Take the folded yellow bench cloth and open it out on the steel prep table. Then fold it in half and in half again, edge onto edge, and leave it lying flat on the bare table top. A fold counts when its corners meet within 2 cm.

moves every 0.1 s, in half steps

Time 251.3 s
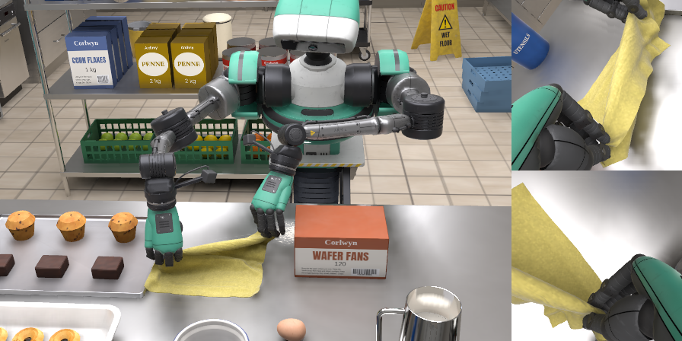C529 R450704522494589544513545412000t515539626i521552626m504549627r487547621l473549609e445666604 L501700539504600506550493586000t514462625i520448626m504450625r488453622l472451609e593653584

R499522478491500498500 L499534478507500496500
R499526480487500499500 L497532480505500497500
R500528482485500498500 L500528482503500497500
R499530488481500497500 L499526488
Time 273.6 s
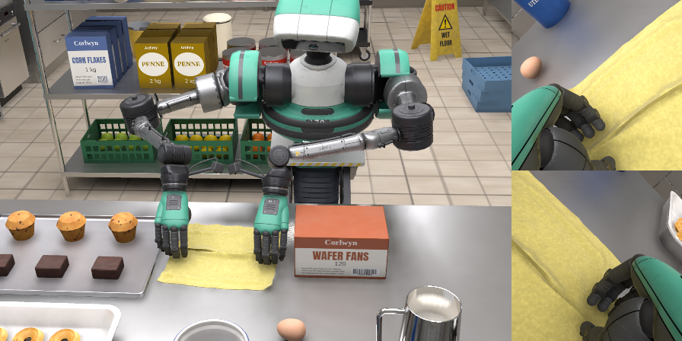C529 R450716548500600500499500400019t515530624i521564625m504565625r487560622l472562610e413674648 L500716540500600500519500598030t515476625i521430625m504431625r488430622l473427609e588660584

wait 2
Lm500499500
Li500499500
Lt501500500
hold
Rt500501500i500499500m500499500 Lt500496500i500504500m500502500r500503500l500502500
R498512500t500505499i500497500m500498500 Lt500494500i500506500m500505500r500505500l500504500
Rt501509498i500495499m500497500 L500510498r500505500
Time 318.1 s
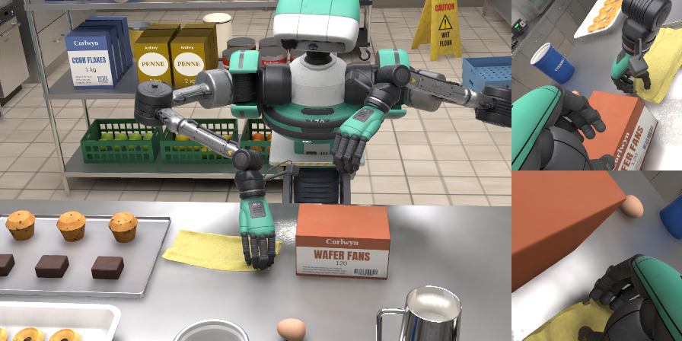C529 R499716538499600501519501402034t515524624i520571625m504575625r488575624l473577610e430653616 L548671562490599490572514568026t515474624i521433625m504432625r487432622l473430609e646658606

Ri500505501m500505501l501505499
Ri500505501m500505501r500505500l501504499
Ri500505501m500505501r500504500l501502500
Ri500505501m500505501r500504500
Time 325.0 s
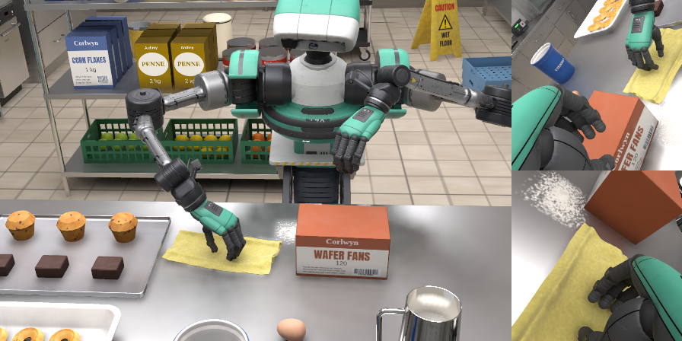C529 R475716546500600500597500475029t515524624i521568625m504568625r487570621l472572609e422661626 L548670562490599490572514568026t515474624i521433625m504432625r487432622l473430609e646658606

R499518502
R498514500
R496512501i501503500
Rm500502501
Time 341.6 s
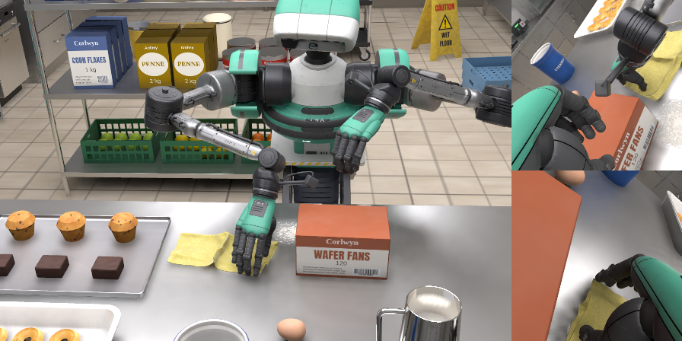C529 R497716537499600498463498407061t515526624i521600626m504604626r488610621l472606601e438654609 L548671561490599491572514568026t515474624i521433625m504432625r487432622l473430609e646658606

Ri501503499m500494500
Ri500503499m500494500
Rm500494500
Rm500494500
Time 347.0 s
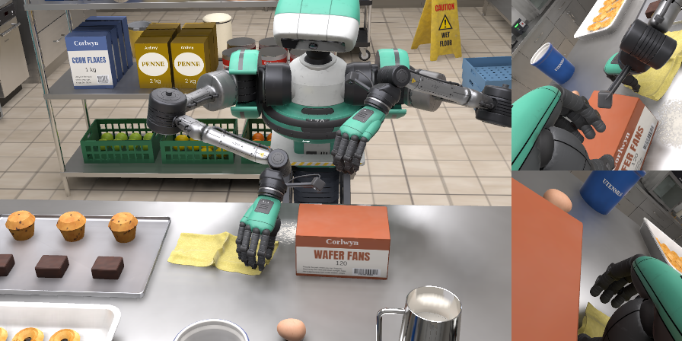C529 R498713530492597479464478410046t515517624i521577625m504577625r488578622l473580609e440655607 L548671561490599491572514568026t515474624i521433625m504432625r487432622l473430609e646658606

R500510500
R500506500
R500504500
R500504500
hold
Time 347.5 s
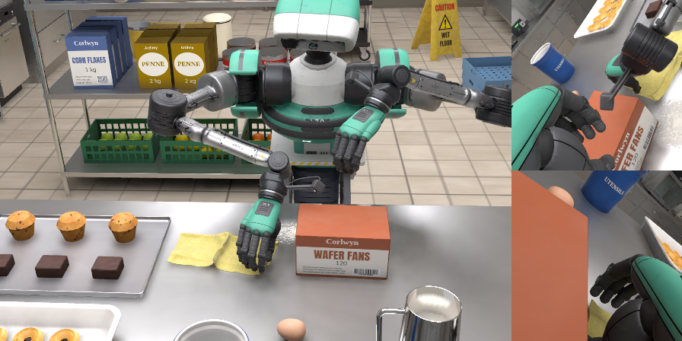C529 R498715530492597479464478410045t515517624i521577625m504577625r488578622l473580609e440655607 L548671562490599491572514568026t515474624i521433625m504432625r487432622l473430609e646658606

hold
R500494500e502490500
R498486499t501499501
R495484487
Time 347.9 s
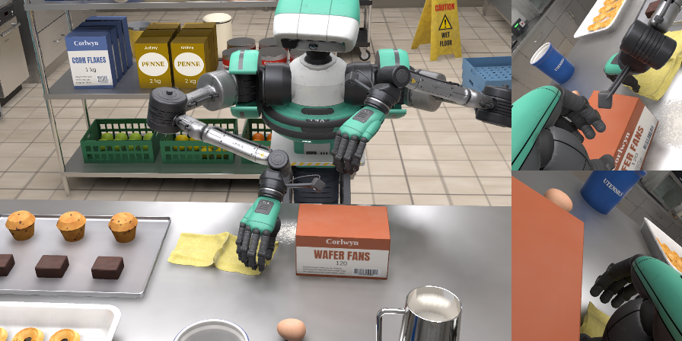C529 R498713530492597479464478410046t515516624i521577625m504577625r488578622l473580609e440654607 L548671561490599491572514568026t515474624i521433625m504432625r487432622l473430609e646658606

R490488478
R490498476t500501500
R491506480
R495510489
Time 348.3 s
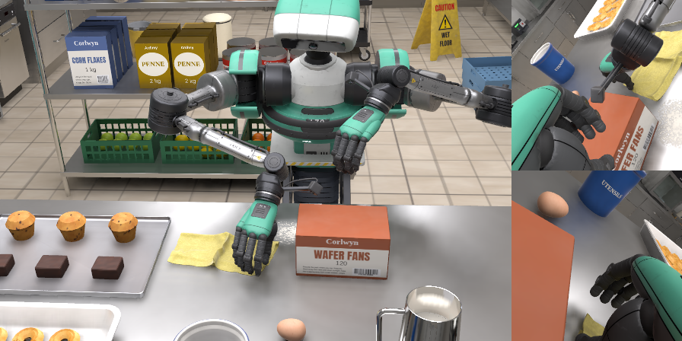C529 R496713525492597479464478410045t515517625i521577625m504577625r488578622l473580609e441654607 L548671561490599491572514568026t515474624i521433625m504432625r487432622l473430609e646658606

R499512496
R500510500
R500506502
hold
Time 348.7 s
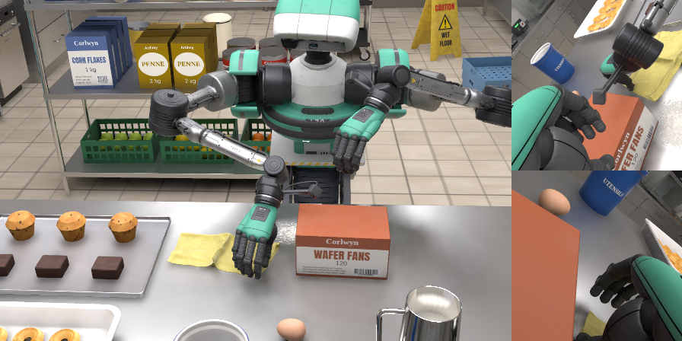C529 R496714525492597479464478410045t515518625i521577625m504577625r488578622l473580609e441655606 L548671562490599491572514568026t515474624i521433625m504432625r487432622l473430609e646658606

R500504500t500499500
hold
Rt500498500
R500502500
R498492500
R494478501t500498500
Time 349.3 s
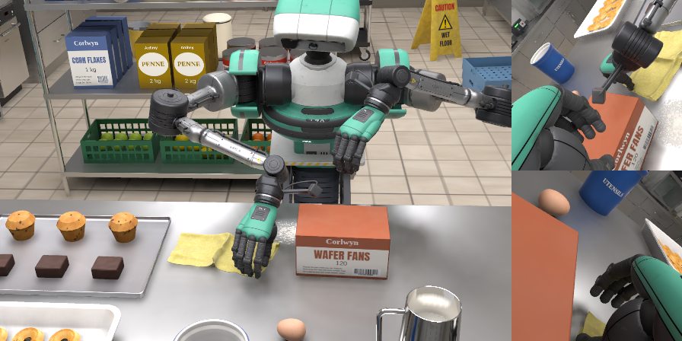C529 R496713525492598479464478410045t515517624i521577625m504577625r488578622l473580609e441655606 L548671561490599491572514568026t515474624i521433625m504432625r487432622l473430609e646658606

R478460510
R463450515t500500499e464474531
R468464514t500501500
hold
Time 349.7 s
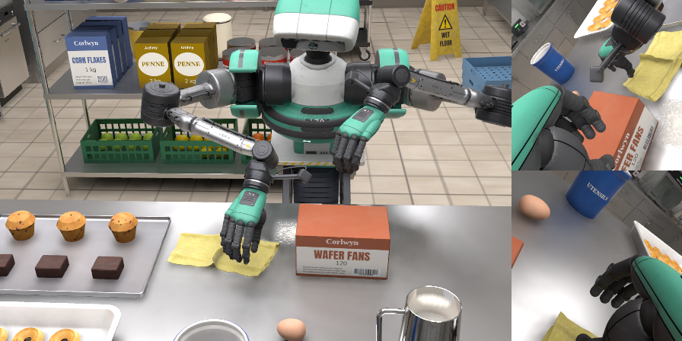C529 R490706528492597479464477410046t515516624i521577625m504577625r488578622l473580609e436651611 L548670562490599490572514568026t515474624i521433625m504432625r487432622l473430609e646658606

hold
R501500498
hold
hold
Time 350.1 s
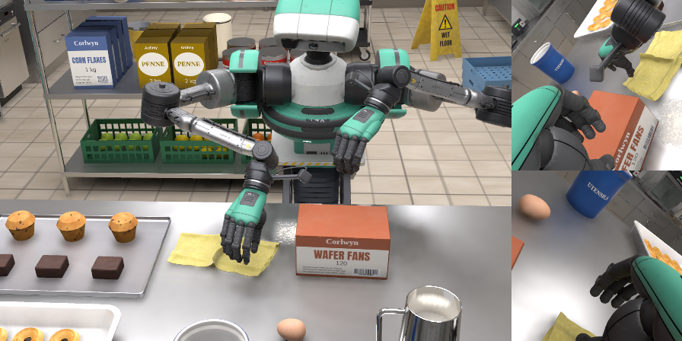C529 R490706527492597479464478410045t515517624i521577625m504577625r488578622l473580609e436651611 L548671561490599491572514568026t515474624i521433625m504432625r487432622l473430609e646658606

R506502509506500499500t500505500i500495500m500495500r500495500l500496500
R514504515511500495500
R522508523517502494500i500495500m500495500r500495500l500496500
R528512528523502492500t500504500i500495500m500495500r500495500l500496500
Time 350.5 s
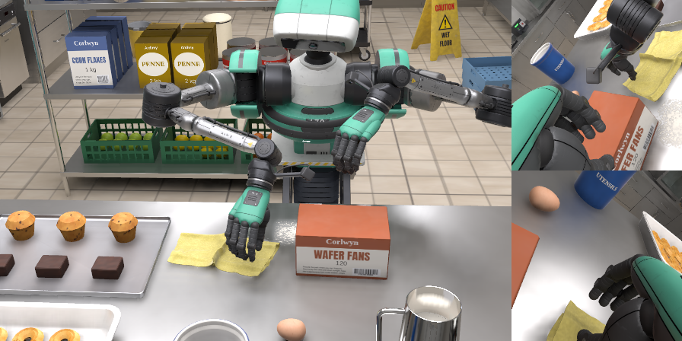C529 R493707531494599486463485408036t515521624i521572625m504572625r488573622l473576609e436651610 L548671561490599491572514568026t515474624i521433625m504432625r487432622l473430609e646658606

R528518528522502490500t500504500i500496500m500496500r500495500l500496500
R520522522517502492500t500504500l500496500
R512524514509500496500t500504499i500498500l500497500
R503522505t500501500i500499500
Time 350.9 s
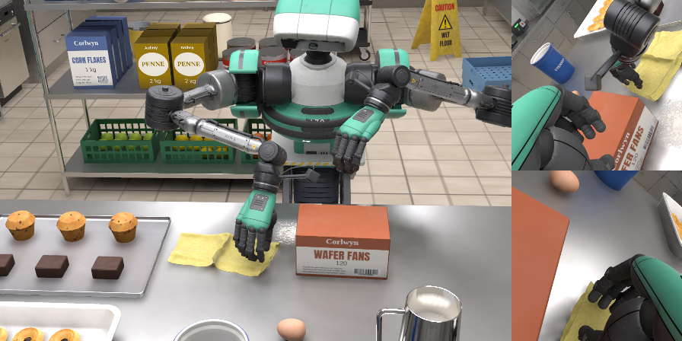C529 R498712536500600499462499408027t515526624i521568625m504568625r488568622l473571609e438653609 L548671561490599491572514568026t515474624i521433625m504432625r487432622l473430609e646658606

R500514502t500503500i500499500m500499500
R500504500t500499500i500501500
Ri500501500
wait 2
R500502500
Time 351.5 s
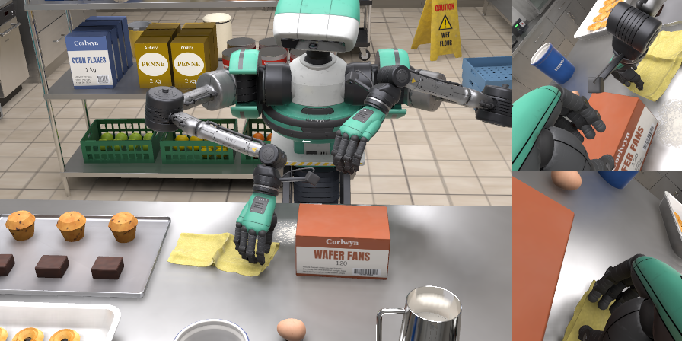C529 R498713536500600499462499408028t515526624i521568625m504567625r488568622l473570609e438654609 L548671561490599491572514568026t515474624i521433625m504432625r487432622l473430609e646658606

R500506500
R500508500i500499500
R500506500
R500506500
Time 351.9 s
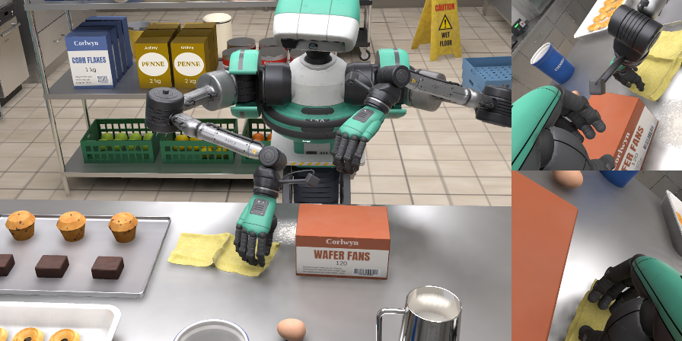C529 R498715536500600499462499408027t515525624i521568625m504567625r488568622l473570609e438654608 L548671561490599491572514568026t515474624i521433625m504432625r487432622l473430609e646658606

R500506502
R500506502
R498506500e502494500
R498506500
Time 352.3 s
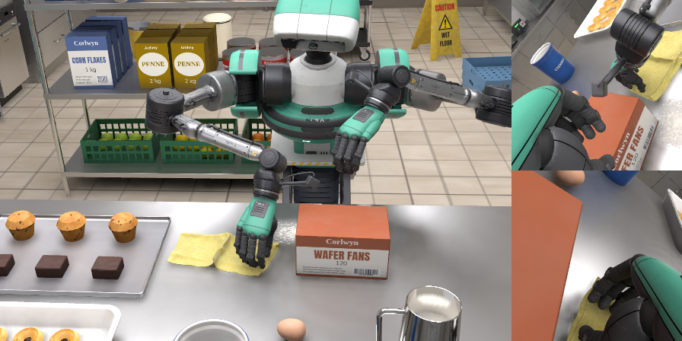C529 R498716536500600499462499408027t515525624i521567625m504567625r488568622l473570609e438654608 L548671561490599491572514568026t515474624i521433625m504432625r487432622l473430609e646658606

R500500500
Rt500500501
R500500500
hold
hold
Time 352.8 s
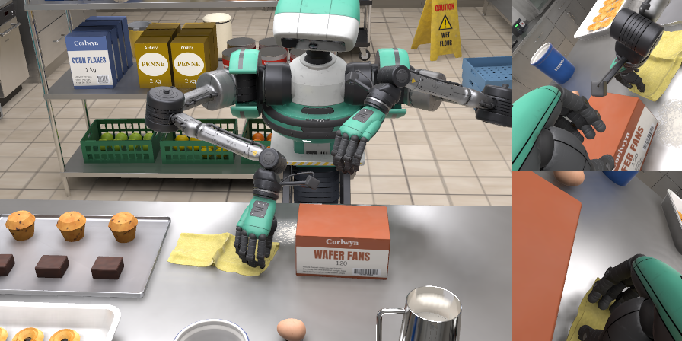C529 R498716536500600499462499408027t515526625i521567625m504567625r488568622l473570609e438654608 L548671561490599491572514568026t515474624i521433625m504432625r487432622l473430609e646658607

hold
R500500502t500503500i500498500m500498500r500497500l500498500
R501500504t500506500i500496500m500495500r500495500l500495500
R501500504i500496500r500495500
R501500504t500505500i500495500m500495500r500494500l500495500
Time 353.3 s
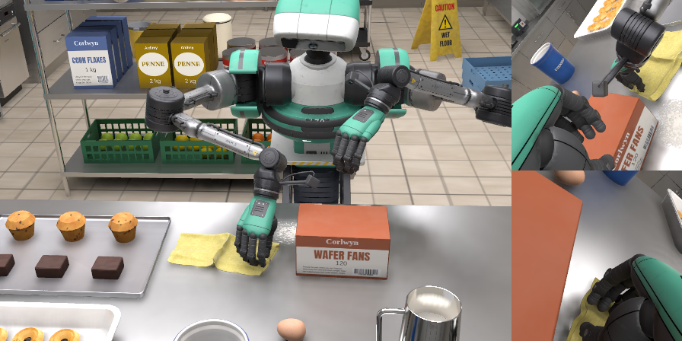C529 R498716536500600499462499408019t515530625i521564625m504564625r488564622l472567609e438654608 L548671561490599491572514568026t515474624i521433625m504432625r487432622l473430609e646658607

R501500504t500505500i500495500m500495500r500494500l500495500
R501500504t500505500i500495500m500495500r500494500l500495500
R503498505t500505500i500495500m500495500r500494500l500494500
R503498505t500506500i500495500m500495500r500494500l500494500
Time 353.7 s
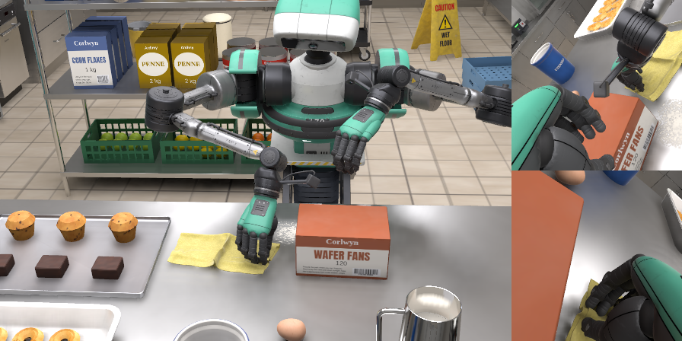C529 R498716537500600499462499408008t515536625i521559625m504558625r488557622l472561609e438654609 L548671561490599491572514568026t515474624i521433625m504432625r487432622l473430609e646658607

Rt500506500i500495500m500495500r500494500l500494500
R501498504t500507500i500494500m500495500r500494500l500494500
R501498506t500508499i500494499m500494499r500494500l500494500
R501498506t500508499i500493499m500493499l500494500
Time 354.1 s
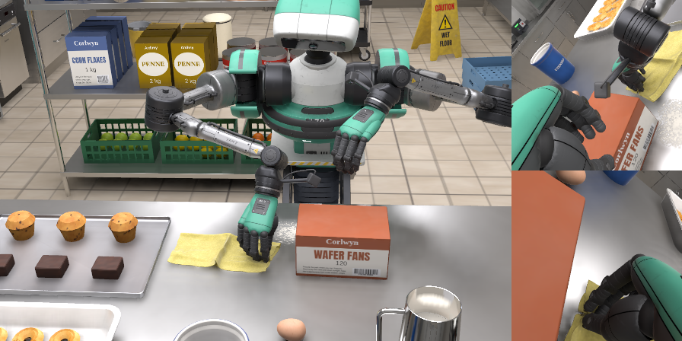C529 R499715538500600499462499408000t515539626i521554626m504554626r488550622l472553610e438654609 L548671561490599491572514568026t515474624i521433625m504432625r487432622l473430609e646658606

Ri500493498m500493499
Rt500504498i500492498
Rt500511497i499493498
Rt501516495i499491497m500496498
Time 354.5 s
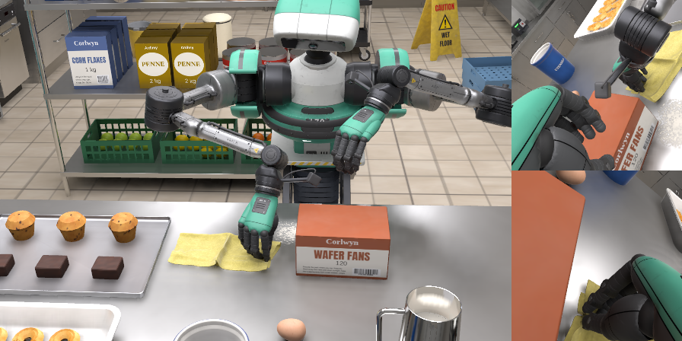C529 R499715539500600499462499408000t515538626i522552626m504549626r488547622l472549610e438654609 L548671561490599491572514568026t515474624i521433625m504432625r487432622l473430609e646658607

Rt501521494i498490497m500496498
hold
Rm501495498
hold
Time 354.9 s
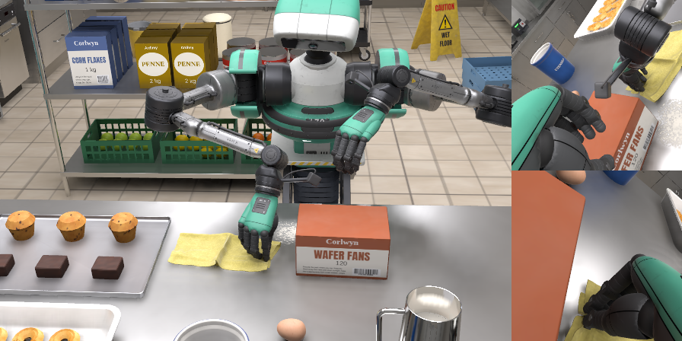C529 R499715539500600499462499408000t515540626i521552626m504549626r488547622l472549610e438654609 L548671561490599491572514568026t515474624i521433625m504432625r487432622l473430609e646658607

R500498500t501512496i500495498m501501498r499505500l499505500
R500496500t501498498i500506500m500512500r500510500l499511501
R500494498t500488498i500514500m500516499r499521502l500517500
R499494496t501486498i500517499m500516500r500516500l500514500
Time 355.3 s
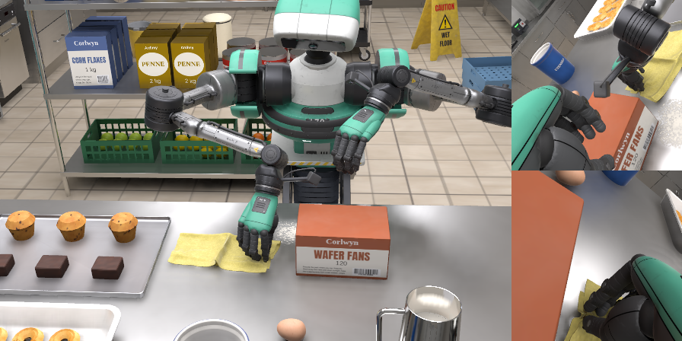C529 R499715538500600499462499408010t515535625i521558627m504561626r487562623l471562610e438653609 L548671561490599491572514568026t515474624i521433625m504432625r487432622l473430609e646658607

R499494494t500487499i500511498l501507499
R499494494t500494500i500506499m500504500l501506499
R497492495
R497488495
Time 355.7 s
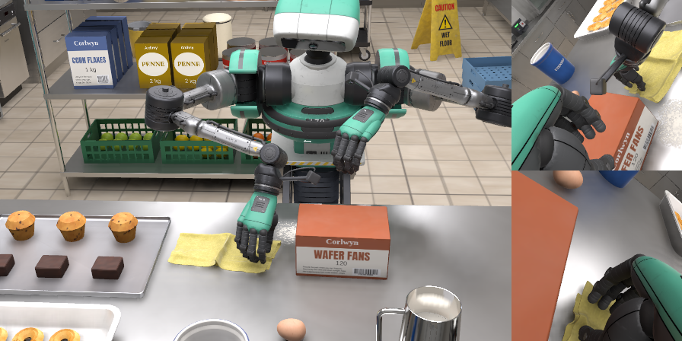C529 R498713537500600499462499408027t515526624i521567625m504568625r487567622l472569609e438653609 L548671561490599491572514568026t515474624i521433625m504432625r487432622l473430609e646658607

R497484495t500501500l500501500
R499482494
R499488496
hold
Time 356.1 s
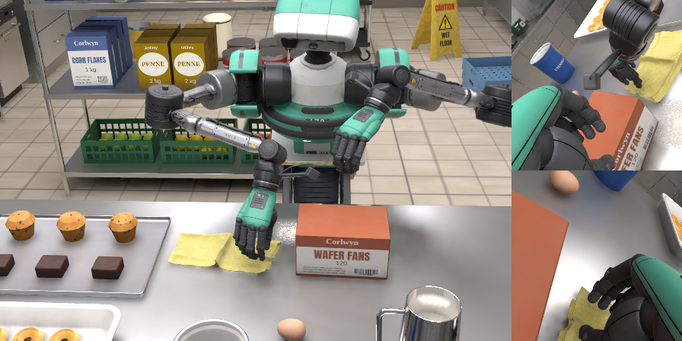C529 R498710536500600499462499408026t515526624i521567625m504568625r487567622l472570609e438652609 L548671561490599491572514568026t515474624i521433625m504432625r487432622l473430609e646658607

hold
R506496492493496504500t500497500i500503500m500502500r500503500l500503500
R513496486485492506500t500492500i500508500m500508500r500509500l500508500
R517496484479488507500t500491500i500509500m500509500r500510500l500509500
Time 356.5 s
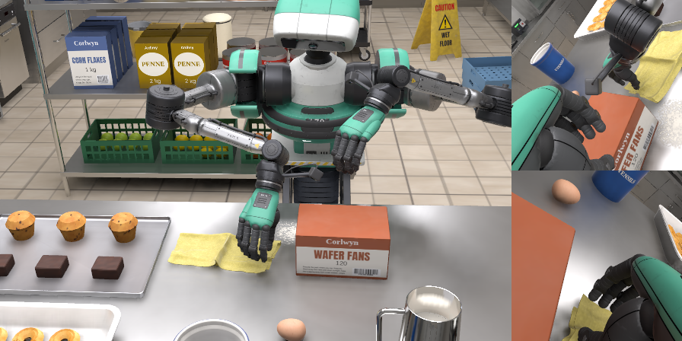C529 R500710534497600492465491407035t515522624i521572626m504572626r487573622l472575609e439652608 L548671561490599491572514568026t515474624i521433625m504432625r487432622l473430609e646658607

R517500484479486507500t500493500
R513502486481490507500
R508504490484494504500
R503508495
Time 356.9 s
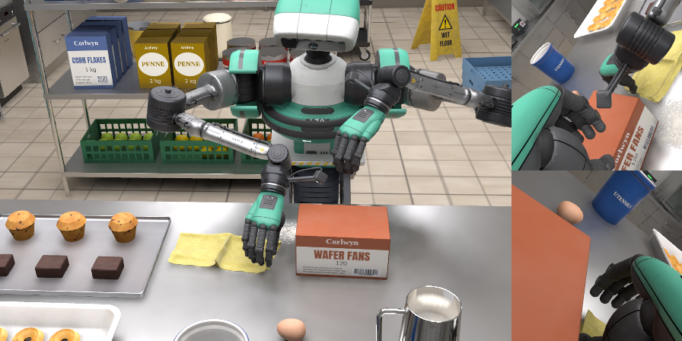C529 R502710530494598479472478406045t515517624i521577626m504577626r487578622l472579609e440653608 L548671561490599491572514568026t515474624i521433625m504432625r487432622l473430609e646658607

R500510500498498500500
hold
hold
hold
R499500504
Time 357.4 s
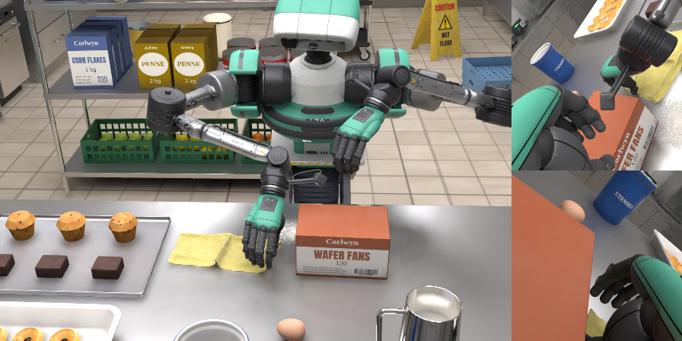C529 R502712530494598479473478406045t515517624i521577626m504577626r487578622l472579609e439654608 L548671561490599491572514568026t515474624i521433625m504432625r487432622l473430609e646658607

R498502507
R497508505
R498512500
R500512500
